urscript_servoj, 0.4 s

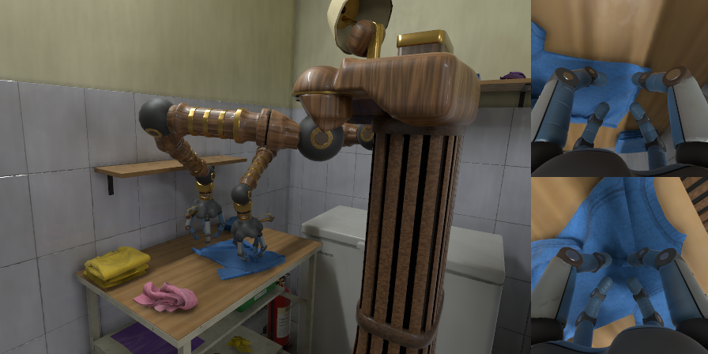R joints 9 88 -122 109 80 -75 5, 487 6 38, 0 -25 -97, -12 96 -25, 42, tips 0 -31 179, 31 0 178, 0 31 178, -31 0 179. L joints 31 98 -121 104 84 -48 -53, 675 84 100, 13 -14 -98, 62 78 -3, 60, tips 0 40 179, 40 0 179, 0 -40 179, -39 0 179. Torso joints 381. Base. Camera -274 994 592, 57 -80 -17, -81 -58 3
servoj([0.1651, 1.5425, -2.1249, 1.9064, 1.3950, -1.3074, 0.0945]) # right
rq_move(200) # right
set_thumb([0.000, -0.031, 0.179]) # right
set_index([0.031, 0.000, 0.178]) # right
set_middle([0.000, 0.031, 0.178]) # right
set_ring([-0.031, 0.000, 0.179]) # right
servoj([0.5403, 1.7129, -2.1166, 1.8233, 1.4714, -0.8358, -0.9319]) # left
rq_move(177) # left
set_thumb([0.000, 0.040, 0.179]) # left
set_index([0.040, 0.000, 0.179]) # left
set_middle([0.000, -0.040, 0.179]) # left
set_ring([-0.039, 0.000, 0.179]) # left
set_torso([0.381])
set_base([0.000, 0.000, 0.0000])

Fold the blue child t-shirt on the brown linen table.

servoj([0.2127, 1.5417, -2.1012, 1.9458, 1.3589, -1.2545, 0.0895]) # right
rq_move(199) # right
set_thumb([0.000, -0.032, 0.179]) # right
servoj([0.6604, 1.7254, -2.1259, 1.8770, 1.5186, -0.8314, -0.9635]) # left
set_index([0.039, 0.000, 0.179]) # left
set_base([0.000, 0.000, 0.0003])
